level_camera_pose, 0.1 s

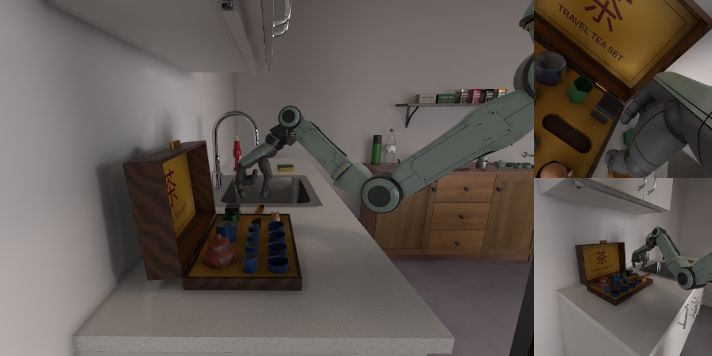R -46 251 850, 0 100 -1, -100 0 -5, 28, tips 19 23 149, 20 89 150, 8 52 89, -13 48 79. Base. Camera 354, 0 23 97, 100 0 0
R488563463500600499400500495028t500500500i500500500m500500500r500500500 B500500500

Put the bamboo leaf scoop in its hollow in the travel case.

R491564475500600500400500503028i500499500m500500499
